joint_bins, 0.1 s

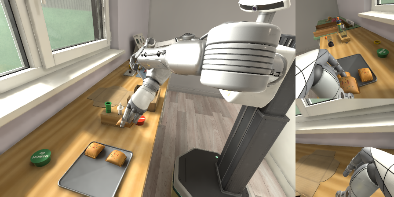R joints 64 71 -71 82 -54 40 -162, 684 -226 127, -20 68 -71, 98 10 -18, 23, tips 14 24 134, 16 78 136, 7 47 80, -11 44 71. L joints 86 79 -88 121 -122 99 -22, 552 390 119, 42 4 -91, 1 -100 -3, 23, tips 14 -23 134, 16 -77 135, 7 -47 72, -11 -45 64. Torso joints 644. Base. Camera 400 825 468, 15 -86 -48, -98 -21 7

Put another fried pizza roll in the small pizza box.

128 128 128 128 128 128 128 55 128 128 128 128 128 128 128 128 128 128 128 128 133 118 130 129 134 135 128 20 128 128 128 128 128 128 128 128 128 128 128 128 127 128 128 128
